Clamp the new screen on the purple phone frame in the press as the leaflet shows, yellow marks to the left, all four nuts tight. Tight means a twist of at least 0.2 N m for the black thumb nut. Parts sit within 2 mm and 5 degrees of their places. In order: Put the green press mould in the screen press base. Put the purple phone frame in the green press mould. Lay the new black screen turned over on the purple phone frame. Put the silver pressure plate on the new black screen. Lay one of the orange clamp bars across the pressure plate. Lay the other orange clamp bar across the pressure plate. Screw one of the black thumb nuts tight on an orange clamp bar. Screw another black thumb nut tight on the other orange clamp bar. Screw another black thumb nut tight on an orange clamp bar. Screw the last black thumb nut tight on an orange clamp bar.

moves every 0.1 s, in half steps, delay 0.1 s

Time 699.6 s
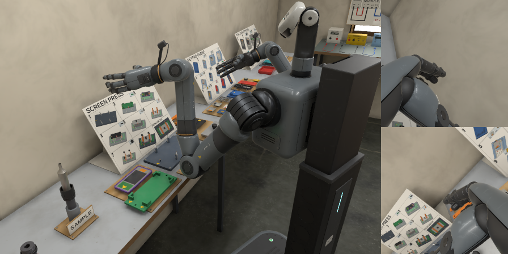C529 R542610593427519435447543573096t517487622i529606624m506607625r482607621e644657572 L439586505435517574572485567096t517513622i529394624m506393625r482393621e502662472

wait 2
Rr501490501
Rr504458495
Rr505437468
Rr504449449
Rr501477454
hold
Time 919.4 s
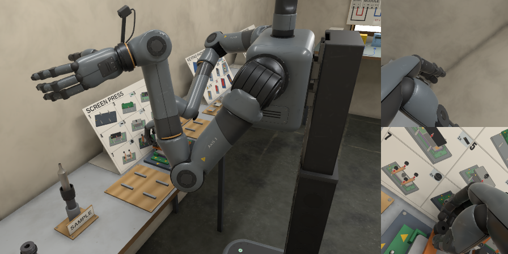C529 R460671525500600500414500551022t517527624i525566625m506565624r487540566e530580577 L427551411406517531528485595096t517513622i529394623m506393625r482393621e498627415

R500500500500504500500i500500501m500499500
R500500500500526500500t501512497i500495499m500495498r500500499e488508485
R500500500500550500500t503523492i499490496m500490495r500500497
R500502500500560500500t504531488i499485494m500486493
R498500499500562500500i499486495m500487494r500500497e477526463
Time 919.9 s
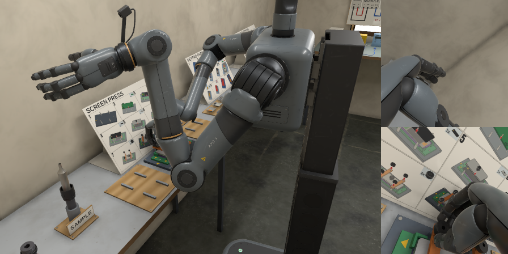C529 R460671525500600499434500575017t513530623i525564624m506562624r487540564e527584573 L427551411406517531528485595096t517513622i529394623m506393625r482393621e498627415

R497500501500562500500t508529489r500500497
R499500502500562500500r500500497
R501498503501562498500t511529489m500486494r500500497e482526460
R501500503501558498500
R503500503502536501500t512530488r500501497 L501498503
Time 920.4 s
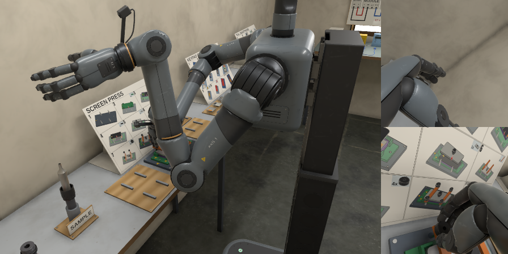C529 R459671525500600499480501598016t511530623i525562624m506563624r487540560e522590564 L427551411406517531528485595096t517513622i529394623m506393625r482393621e498627415

hold
hold
Rt513530488r500501499
Rt510523492i499491497m500489495
R503500503500494500500t503508498i500497499m500496499
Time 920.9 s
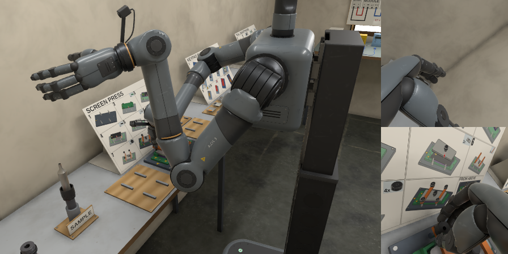C529 R459671525500600500490500599016t512530623i525562624m506563624r487542557e521592561 L427551411406517531528485595096t517513622i529394623m506393625r482393621e498626415

R503500503499482497500t499500500i500501500m500501500r500499501
R503500503501450498500t499499500e510474533
R502500501500418500500t500499500i500502500m500502500
R502498501500406500500t500499499i500502500m500503500e527454558 L502500501
R503498499500410500500t500499499i500503500 L502500501
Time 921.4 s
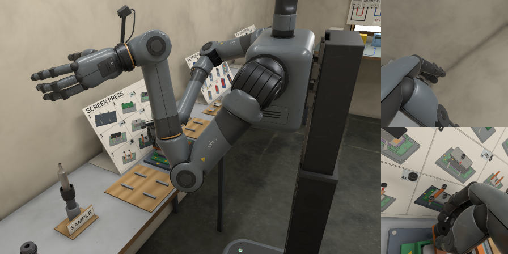C529 R459671526501600500448500585022t512526624i525564624m506565624r487541558e524587568 L427551411406517531528485595096t517513622i529394623m506393625r482393621e497627415

R503500499498442499500i500502500
R501500498497478501500i500501500
Rt502499500r500500503
R501498498500498500500t503500501r500499506
Rt504500501i500501500
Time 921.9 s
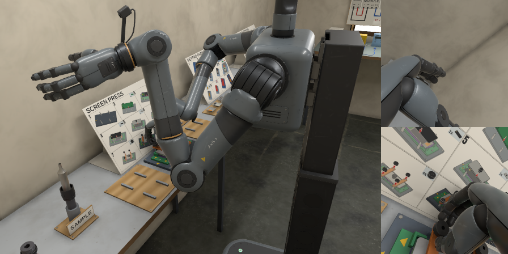C529 R460671526500600500422500563025t513525623i525566624m506567624r487541560e528582575 L427551411406517531528485595096t517513622i529394623m506393625r482393621e498627415

Rm500501500r500500505
R501500498t502503500i500499500m500498500r500500504
Rt501506500i500497500m500496500
Rr500500501
R501500498500498500500t501500500i500497500m500495500
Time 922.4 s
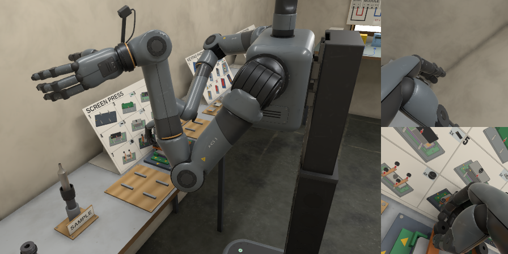C529 R460671525500600500422500562021t516528624i525565624m506565624r487540567e528582575 L427551411406517531528485595096t517513622i529394623m506393625r482393621e498627415

Rt501502499i500501500m500499500
Rt502513497i500496499m500495498r500500498
R501500498500504500500t502523493i499491498m500491496r500500497
R499500497500518500500i499491497m500491496r500500497
R498498499500534500500i499490497m500490496r500500497e486510480
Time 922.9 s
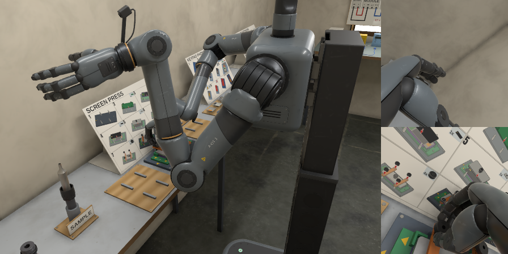C529 R460671525500600500425500566017t516530623i525564624m506563624r487540564e527583574 L427551411406517531528485595096t517513622i529394623m506393625r482393621e498627415

R498498499500540500500t503522493i499490497m500489495r500500497
R498500499500542500500t505525491i499488496m500487494r500500497
R499498502500544500500t507528489i499488496m500485493r500500497
R501498503500544500500t509529489m500484493r500500497e486516474
R501500503500542500500r500501497
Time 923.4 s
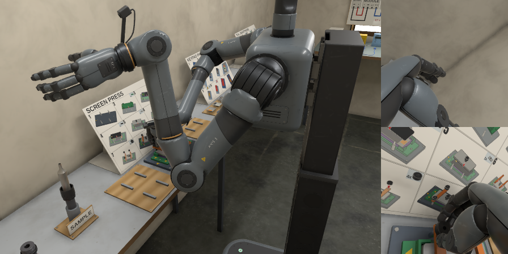C529 R459671525500600499453501588016t511531623i525562624m506564625r487540560e524587569 L427551411406517531528485595096t517513622i529394623m506393625r482393621e498627415

R501500503500542500500t512529489 L501498503
R501498503500544500500
R500498500500540500500t514529489i499488496m500487494r500501499
R497500497501524498500 L499502497
R497500497501510498500t515530489r500502499
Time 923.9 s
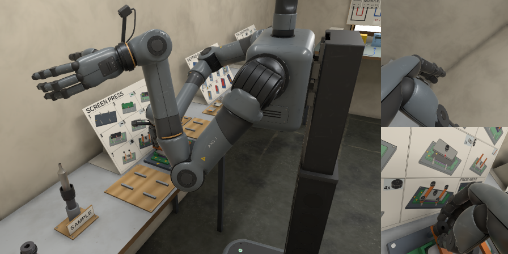C529 R460671525500600499487501599015t510531623i525563624m506561624r487541557e522592562 L427551411406517531528485595096t517513622i529394623m506393625r482393621e498627415

L501500498
Rt515530488
hold
hold
R499500502499494502500t506516495i499493498m500493497
R499500502499480502500t499500500i500499500m500499500e502486513
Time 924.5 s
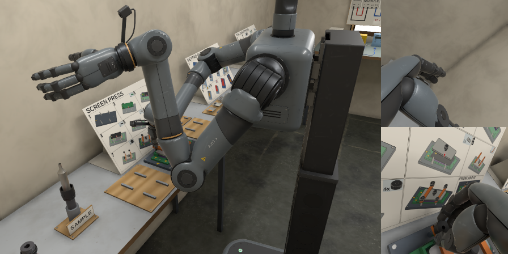C529 R460671525501600500488500599016t514530623i525564624m506563624r486543556e522592562 L427551411406517531528485595096t517513622i529394623m506393625r482393621e498627415

R499500502500450500500t499499500i500501500m500501500
R499500502500422500500t500499500i500502500m500501500
R500500500500410500500t500499500i500502500m500502500e526456555
R502502501500412500500t500499500i500503500m500502500
R502500501500444500500t499498500i500502500m500503500
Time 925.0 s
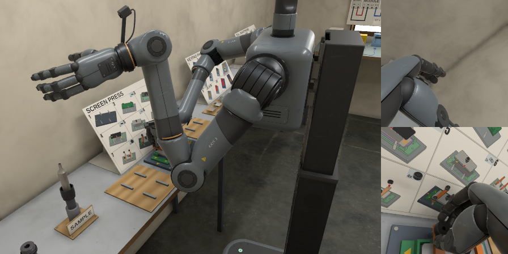C529 R459671525501600500440500580022t514527624i525566624m506565624r486543556e525585571 L427551411406517531528485595096t517513622i529394623m506393625r482393621e498627415

Rt499499499i500499500m500501500
hold
Rt501499500i500499500r500499502
Rt504504500i500499500m500498500r500497511
R503500499t504505500i500496500m500495500
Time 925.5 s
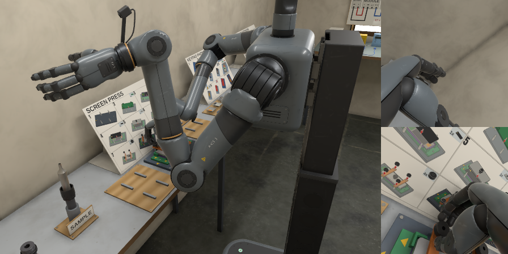C529 R459671525501600500422500563025t514525623i525566624m506566624r487542558e528582575 L427551411406517531528485595096t517513622i529394623m506393625r482393621e498627415

R503500499498498499500t502505500r500499507
Rt501499500i500501500m500495500
R501502498500500500500t501510498i500496499m500496498r500500499
Rt502521494i499490497m500491496r500500497
R501500498500502500500t504530489i499485495m500487493
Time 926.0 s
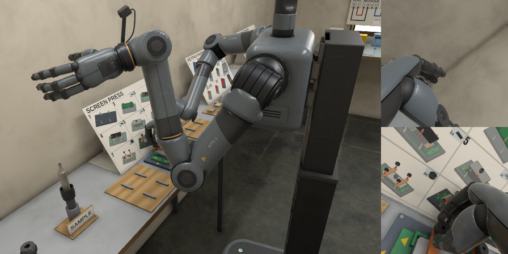C529 R460671525501600499422501562020t516528623i525565625m506563625r487540566e528582575 L427551411406517531528485595096t517513622i529394623m506393625r482393621e498627415

R500500500500518500500t503525491i499487496m500488495r500500497
R500500500500534500500t502518494i499490497m500491496r500500497e486512480
R500500500500540500500t503518494r500500497
R500500500500542500500t505521492i499489496m500489495r500500497
R502500501500542500500t507524491i499489496m500487494r500500497
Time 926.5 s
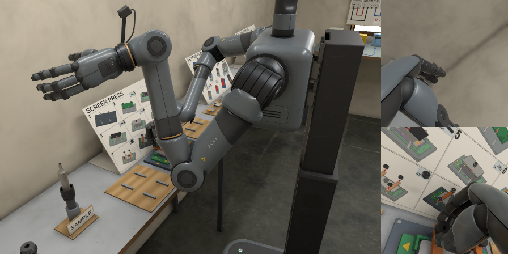C529 R459671525500600499436501577017t513530623i525563624m506564625r487540561e526584572 L427551411406517531528485595096t517513622i529394623m506393625r482393621e498627415

R502500501500544500500t508527490i499488496m500485493e484516471
R502500501500544500500t510527490r500501498
R503500503501544498500 L502500501
R503500503501544498500t513527490r500501499
R502498501500540500500 L501498503
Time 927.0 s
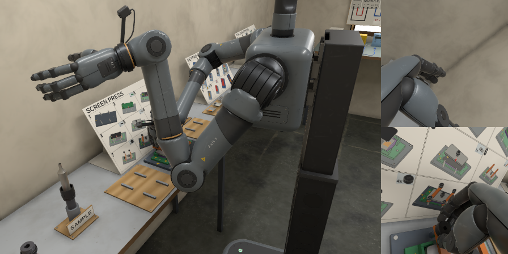C529 R460671525501600499475501597015t510531622i525563624m506562624r487541558e522591564 L427551411406517531528485595096t517513622i529394623m506393625r482393621e498627415

R500498500500526500500t513527490m500488495r500501499
R497500497 L499500497
Rt514527489i499486495m500489495r500501499
hold
Rt515527489
